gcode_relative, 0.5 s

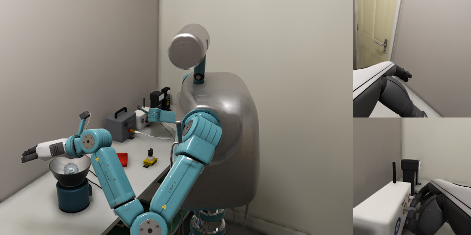R 303 -656 39, 48 -50 -72, -54 -82 20, 1, tips 15 36 105, 18 58 110, 6 46 63. L 546 212 314, 45 -70 -55, -84 -54 -1, 96, tips 15 12 123, 21 -106 124, 4 -106 125. Base. Camera 147 1171 878, 0 -91 -41, -100 -2 4

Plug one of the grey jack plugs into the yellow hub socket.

T1 G91 G1 X-0.8 Y-0.4 Z-0.2 A0.0 B0.0 C0.0 S12.5
T1 M100 (thumb) 1.5 -6.6 1.2
T1 M100 (index) -1.0 8.5 -1.7
T1 M100 (middle) 0.0 -0.1 7.7
